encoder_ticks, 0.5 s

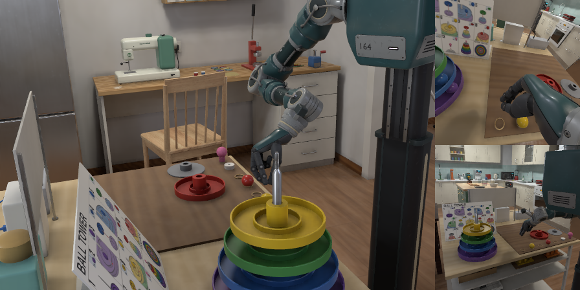R joints -2 47 -51 134 -16 -88 118, 353 -138 123, 28 27 -92, 68 -73 -1, 0, tips 15 39 125, 24 51 126, 6 54 126, -10 41 66, -22 39 60. Torso joints 792. Base. Camera 1191 637 616, -62 -71 -33, -74 67 -5
2027,2581,1467,3576,1866,1050,3386,0,15,39,125,24,51,126,6,54,126,-10,41,66,-22,39,60,792,0,0,2048

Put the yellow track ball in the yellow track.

1974,2611,1476,3575,1836,1067,3442,55,15,11,125,24,83,126,6,83,126,-10,41,66,-21,40,60,792,0,0,2048
